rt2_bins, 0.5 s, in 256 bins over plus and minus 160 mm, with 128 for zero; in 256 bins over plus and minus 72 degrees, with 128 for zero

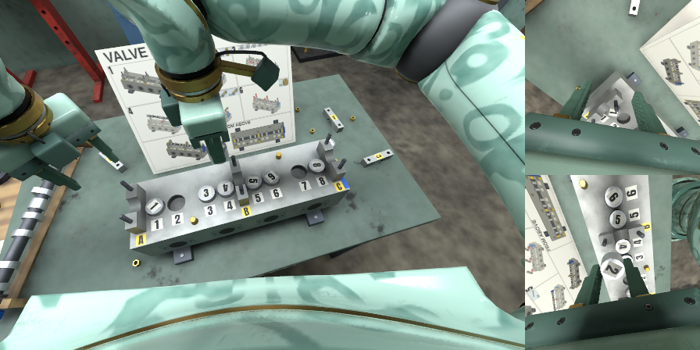R 366 61 231, 0 -1 -100, -98 -22 0, 34. L 350 280 205, 7 5 -100, 72 -70 1, 62. Base. Head -3 61. Camera 146 -3 520, 49 -3 -87, -6 -100 0

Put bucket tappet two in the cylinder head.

0 96 199 85 128 128 128 200 121 208 96 130 127 105 112 128 128 128 128 128
